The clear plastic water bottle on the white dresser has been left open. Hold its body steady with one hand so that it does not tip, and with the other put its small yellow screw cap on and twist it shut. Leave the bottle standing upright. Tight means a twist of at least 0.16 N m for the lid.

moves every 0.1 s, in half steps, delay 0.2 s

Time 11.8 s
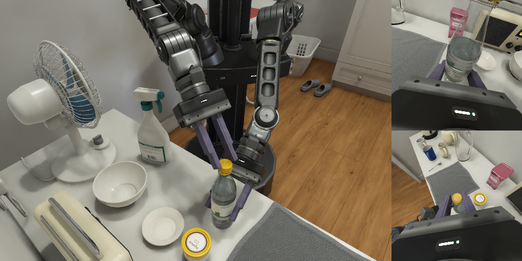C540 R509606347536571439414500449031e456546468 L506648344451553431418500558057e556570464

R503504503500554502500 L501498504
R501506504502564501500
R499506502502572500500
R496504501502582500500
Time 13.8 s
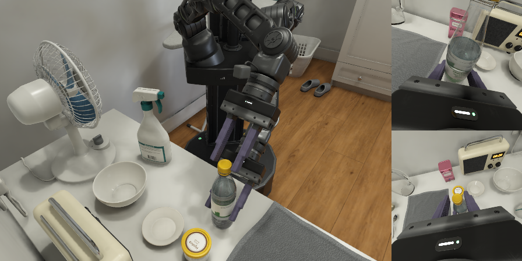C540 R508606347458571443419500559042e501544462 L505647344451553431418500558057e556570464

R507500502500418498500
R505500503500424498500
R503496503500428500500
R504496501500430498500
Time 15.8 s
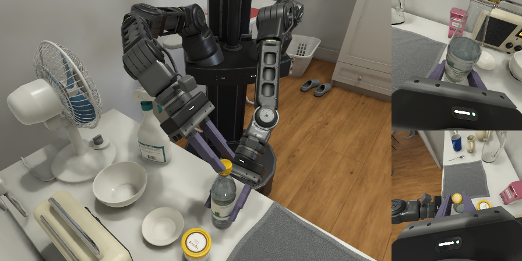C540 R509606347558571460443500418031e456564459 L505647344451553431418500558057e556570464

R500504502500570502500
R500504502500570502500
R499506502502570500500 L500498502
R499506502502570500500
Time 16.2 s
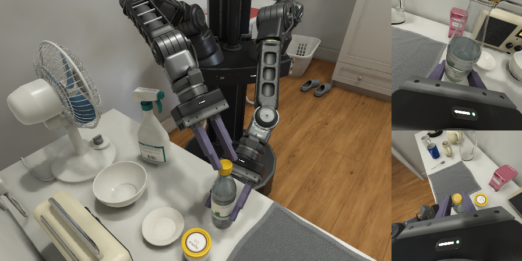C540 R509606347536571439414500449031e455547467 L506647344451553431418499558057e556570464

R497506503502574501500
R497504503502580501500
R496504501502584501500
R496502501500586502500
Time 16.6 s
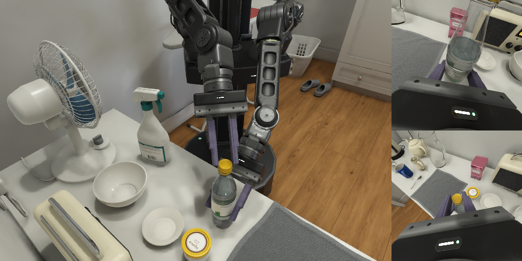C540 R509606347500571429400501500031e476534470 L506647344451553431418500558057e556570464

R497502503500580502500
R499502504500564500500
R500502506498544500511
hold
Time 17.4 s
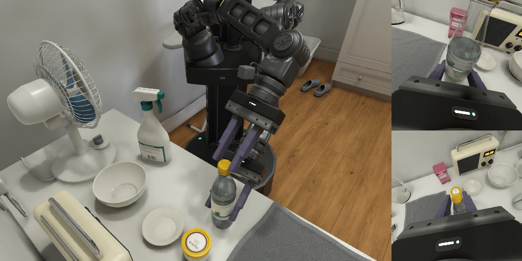C540 R508607347448571452432500573039e507555457 L505647344451553431418500558057e556570464

R502496501500492500500
R502496501500472500500
R500496502500450500500
R500496502500430500500 L501498504
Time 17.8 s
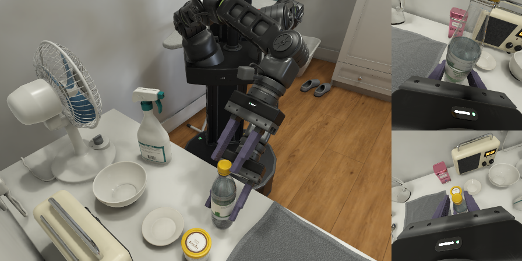C540 R508607347449571451430500572042e506553457 L505647344451553431418500558057e556570464

R505498503502418500500
R507500504501416498500
R507500502501416498500
R505500503500422498500
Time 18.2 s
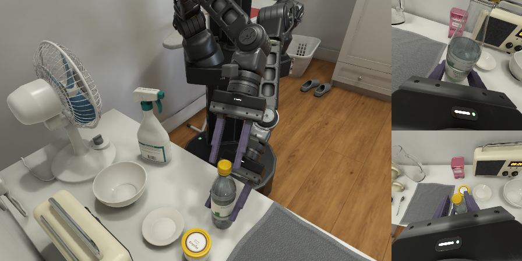C540 R508607347478571433405499531042e487536466 L505647344451553431418500558057e556570464

R502496501500430498500
R504496501500432500500
R502496500500430498500
R502496500500428498500
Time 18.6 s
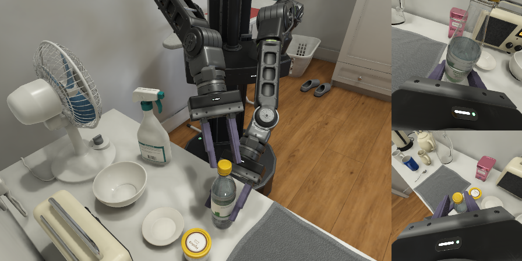C540 R509607348519571432404500473042e465537470 L505647344451553431418500558057e556570464

R500496502500432498500e476616452
R501498504501442498500
R497502505501458498484
R503502505500480498500
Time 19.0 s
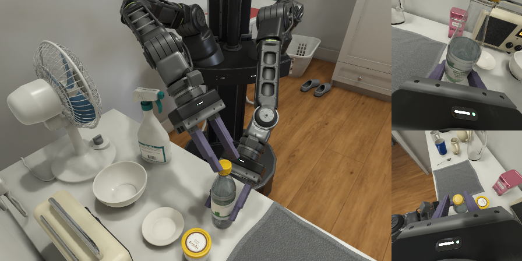C540 R510606347550571451430499428042e453558463 L505647344451553431418500558057e556570464

hold
R501498504
R501498504500500500500
hold
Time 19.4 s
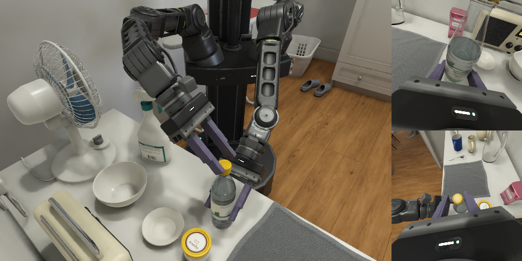C540 R510607348559571461445500417041e457566458 L505647344451553431418500558057e556570464

hold
hold
R503498503500500500493
R503498503500500500504
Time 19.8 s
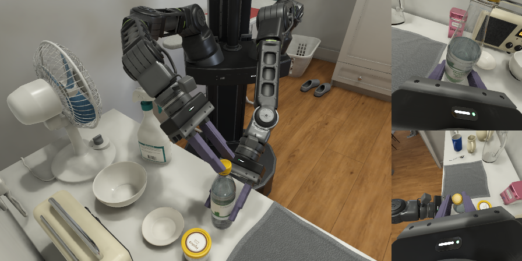C540 R509607348559571461445500417031e457566458 L505647344451553431418500558057e556570464

hold
hold
hold
hold
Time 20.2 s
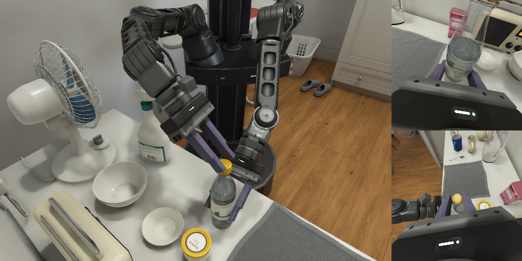C540 R509607348559571461445500417031e457566458 L505647344451553431418500558057e556570464

R500500502500514500500
R500500502500532500500
R500500502500552502500
R500502502500568502500
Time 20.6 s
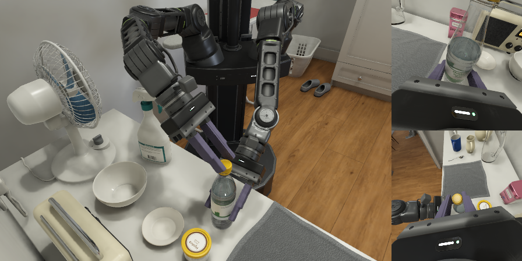C540 R510607347557571459441500419031e455565459 L505647344451553431418500558057e556570464

R500504502500572502500
R500504502500570502500
R499506502502568500500
R497506503502570500500
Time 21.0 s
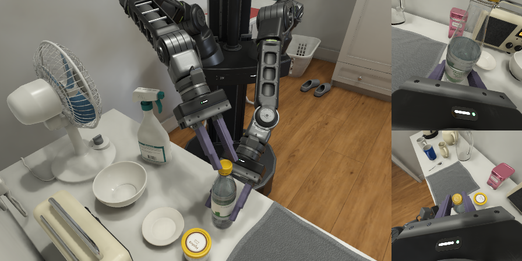C540 R509607347532571437411500454031e455547468 L506647344451553431418500558057e556570464

R497504503502574501500
R497504503502580501500
R496504501500588500500
R497502503500584500500
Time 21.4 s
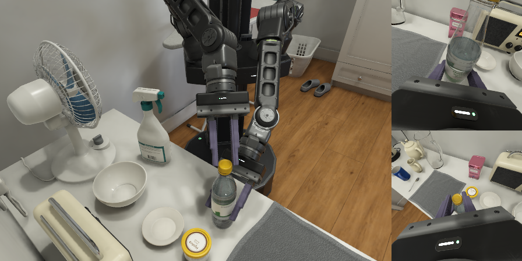C540 R509607347496571430400500506031e475535468 L506647344451553431418500558057e556570464

R497502505500572502500
R500502506500554500500
R500502506498534500500
R500502506500520500500
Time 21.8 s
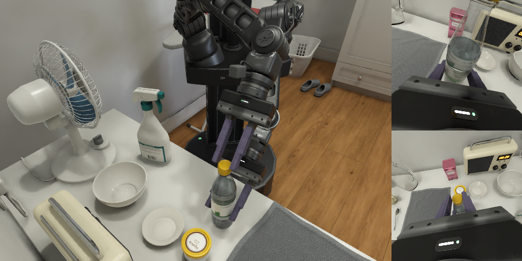C540 R508607347457571444421500561031e497547459 L505647344450553431419500558057e556570464

hold
hold
hold
R501502504500504500513 L500498502500498500521
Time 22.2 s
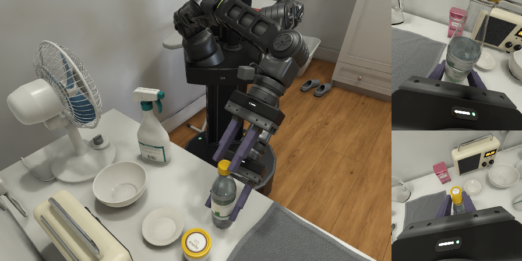C540 R508607347449571451431500573031e505555456 L506647344450553431419500559057e556570464

hold
hold
hold
hold
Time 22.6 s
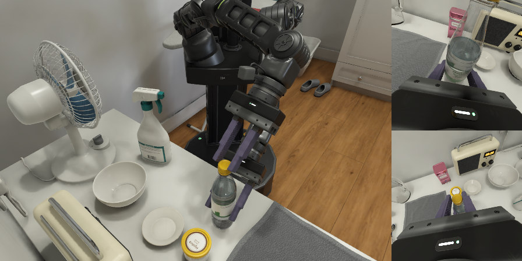C540 R508607347448570452432500573031e506556456 L506647344450553431419500559057e556570463

hold
hold
hold
R501492504500500498516 L504494509500500500522
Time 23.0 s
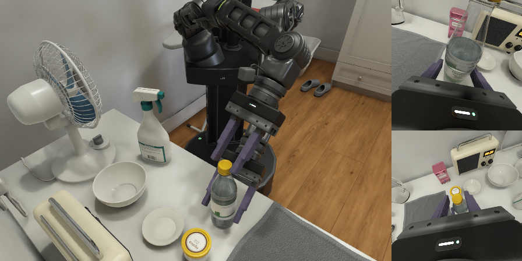C540 R508607347448571452432500574044e506556456 L505647344451553431419500558078e556570464

R501480504497500497500 L511486518
R494462508497500495500 L523470535
R481446515496498491500 L539454556
R465442523493500489500 L549444570e500406541
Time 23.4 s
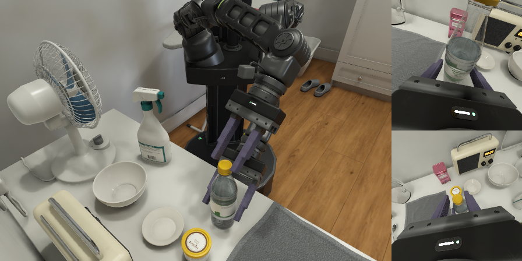C540 R508606347449571452433501574044e505555456 L506646346451553431419500558078e556567464

R448452530493500487500 L550442576500500500500
R450470529495500489500 L543450563
R465482523496500493500 L527466543
R483492513 L516482521
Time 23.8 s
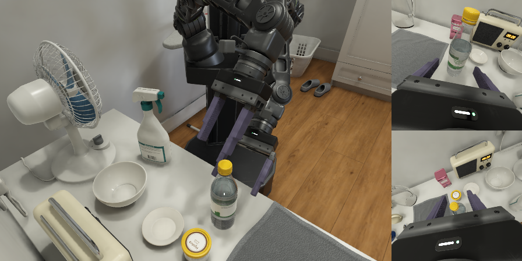C540 R501595351454572448433510573060e494541463 L516635359451552430418500558100e556547473

L508494508
L503498503
hold
hold
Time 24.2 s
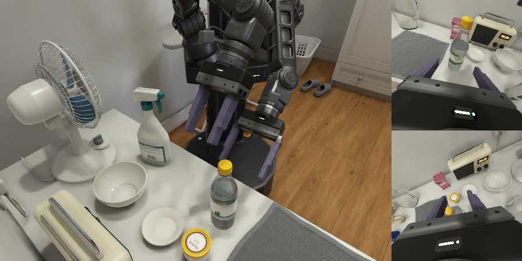C540 R495592354457573447433514573060e488536466 L520630365451553431418500558100e559540477

hold
hold
L499498502
hold
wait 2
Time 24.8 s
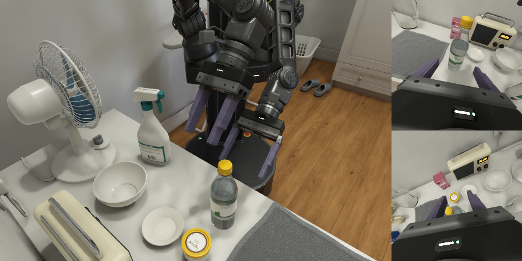C540 R495592354457573447433513573060e488536466 L520630365451553431418500558100e558540477

hold
hold
hold
hold
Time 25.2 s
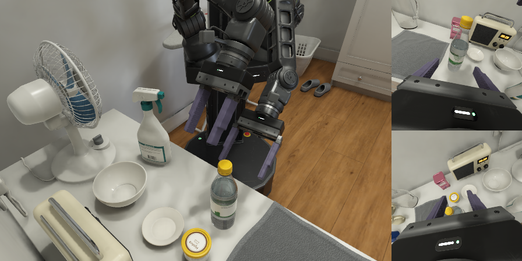C540 R495592354457573447433513573060e488536466 L520630365451553431418500558100e558540477

hold
hold
hold
hold
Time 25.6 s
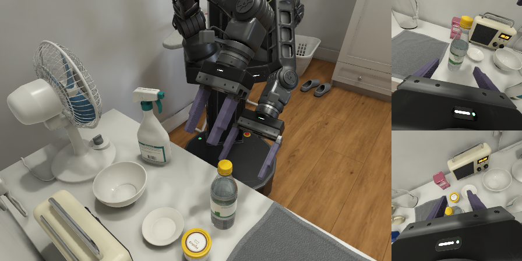C540 R495592354457573447433513573060e488536466 L520630365451553431418500558100e558540477

done
